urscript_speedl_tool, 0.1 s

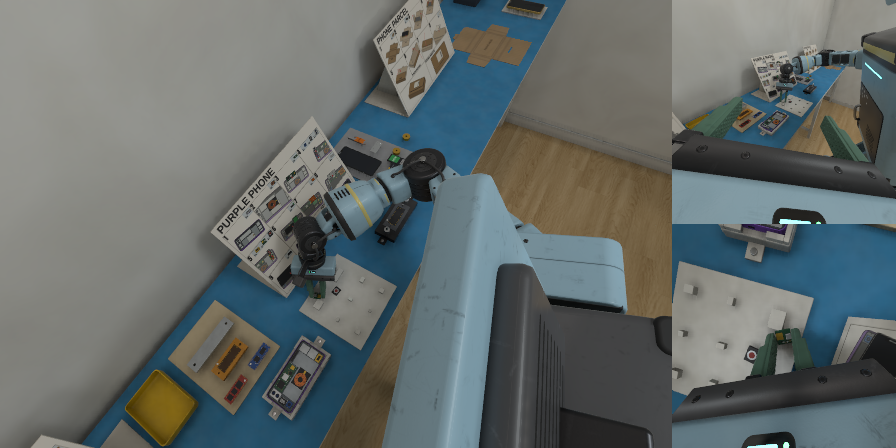R -142 897 292, -4 92 -39, -100 -1 7, 21. L -159 572 -273, 1 16 99, 99 15 -4, 110. Base. Camera 1760, -9 87 49, 100 10 0

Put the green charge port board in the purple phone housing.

speedl(in_tool([0.000, 0.000, 0.000, 0.00, 0.00, 0.00]), a=5) # right
rq_move(212) # right
speedl(in_tool([0.000, 0.000, 0.000, 0.00, 0.00, 0.00]), a=5) # left
rq_move(0) # left
set_base([0.000, 0.000, 0.00])
